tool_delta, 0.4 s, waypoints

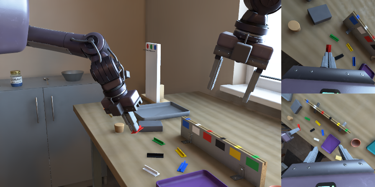R 201 143 595, -20 96 17, 86 26 -43, 70. L -21 309 791, 38 90 20, 84 -25 -48, 1. Camera 384, 0 25 97, 100 0 0

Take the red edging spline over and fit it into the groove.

R522432548551512504464 L507518468445503484499
